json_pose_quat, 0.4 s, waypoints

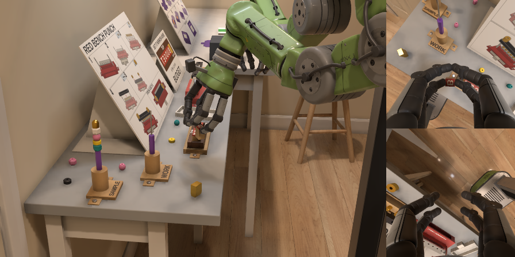R 188 -578 76, 0 0 -100, -67 74 0, 41, tips 18 -28 147, 18 29 147, -18 28 147, -18 -28 146. L 346 -69 94, 41 17 -90, 47 -88 5, 0, tips 18 8 143, 18 -4 142, -18 -16 146, -18 15 146. Base. Camera 275 968 542, 7 -91 -40, -100 -7 0
{"right": {"position": [0.188, -0.578, 0.076], "rotation": [0.001, 0.362, -0.932, 0.001], "gripper": 0.041, "thumb": [0.018, -0.028, 0.147], "index": [0.018, 0.029, 0.147], "middle": [-0.018, 0.028, 0.147], "ring": [-0.018, -0.028, 0.146]}, "left": {"position": [0.346, -0.069, 0.094], "rotation": [0.031, -0.943, -0.241, -0.226], "gripper": 0.000, "thumb": [0.018, 0.008, 0.143], "index": [0.018, -0.004, 0.142], "middle": [-0.018, -0.016, 0.146], "ring": [-0.018, 0.015, 0.146]}, "base": [0.000, 0.000, 0.000]}

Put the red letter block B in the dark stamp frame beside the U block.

{"right": {"rotation": [0.000, 0.362, -0.932, 0.000], "gripper": 0.040, "thumb": [0.018, -0.029, 0.147], "middle": [-0.018, 0.028, 0.146], "ring": [-0.018, -0.029, 0.146]}, "left": {"position": [0.343, -0.131, 0.103], "rotation": [0.062, -0.851, -0.473, -0.220], "gripper": 0.002, "thumb": [0.018, 0.013, 0.145], "index": [0.018, -0.011, 0.145], "middle": [-0.018, -0.012, 0.144], "ring": [-0.018, 0.010, 0.145]}}
